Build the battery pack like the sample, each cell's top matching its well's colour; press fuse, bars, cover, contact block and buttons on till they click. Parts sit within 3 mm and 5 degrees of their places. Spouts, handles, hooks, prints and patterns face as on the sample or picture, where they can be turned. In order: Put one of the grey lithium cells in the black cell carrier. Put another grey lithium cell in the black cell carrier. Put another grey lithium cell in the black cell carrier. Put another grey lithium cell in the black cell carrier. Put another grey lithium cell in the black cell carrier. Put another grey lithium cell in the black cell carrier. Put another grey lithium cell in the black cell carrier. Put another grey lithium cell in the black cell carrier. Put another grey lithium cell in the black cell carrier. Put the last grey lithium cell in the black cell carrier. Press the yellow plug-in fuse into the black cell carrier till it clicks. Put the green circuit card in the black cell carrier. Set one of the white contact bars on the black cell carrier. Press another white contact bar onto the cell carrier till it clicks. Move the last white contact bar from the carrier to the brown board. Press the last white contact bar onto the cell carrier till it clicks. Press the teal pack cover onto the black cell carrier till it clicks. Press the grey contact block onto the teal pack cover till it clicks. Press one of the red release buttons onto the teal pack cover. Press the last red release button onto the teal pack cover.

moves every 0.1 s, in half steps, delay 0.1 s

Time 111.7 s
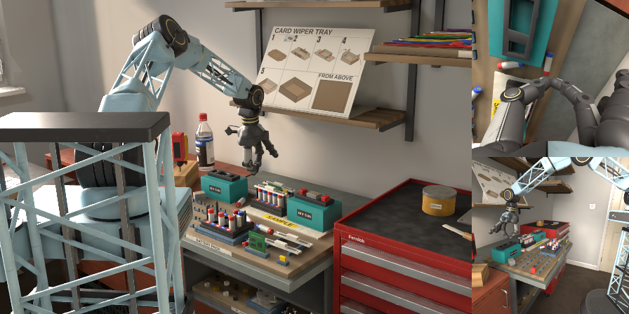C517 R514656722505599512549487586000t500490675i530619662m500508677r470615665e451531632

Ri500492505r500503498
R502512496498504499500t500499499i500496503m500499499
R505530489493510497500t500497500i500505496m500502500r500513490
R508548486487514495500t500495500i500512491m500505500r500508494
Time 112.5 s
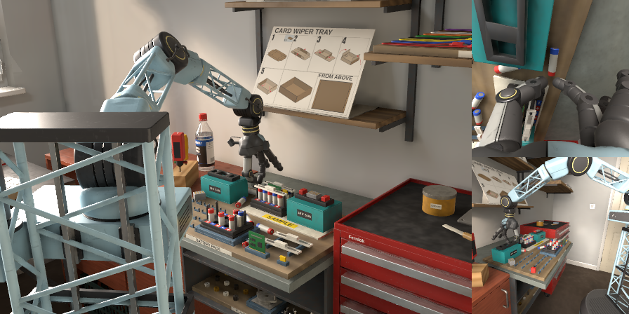C517 R516668720508600500559496581011t500481676i530622659m500516678r470616664e451545636

Rr500505496
Rt500498500r500505495
hold
Rr500504496
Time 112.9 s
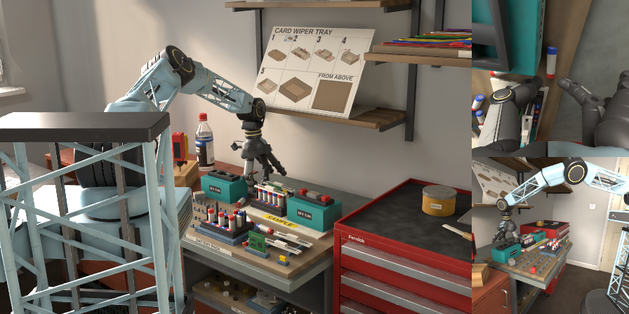C517 R517671721507600494562500579027t500474676i530624657m500524678r470621660e454553638

hold
hold
R500510500
R500522500
R500528500501500498500r500505496
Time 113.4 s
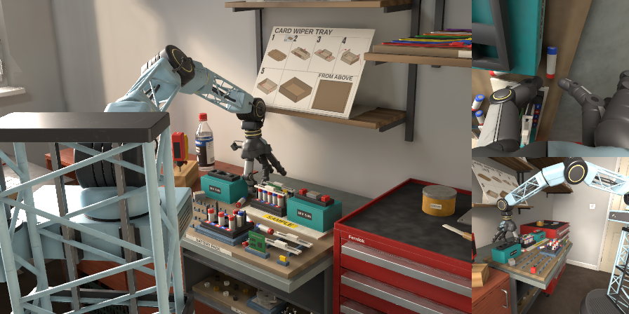C517 R517672721507600494561500579027t500474676i530624657m500525678r470621660e454553638

R500526500t500502500m500499500r500504496
R500518500t500505500m500496500r500503497
R502508501
Rt500505500m500496500
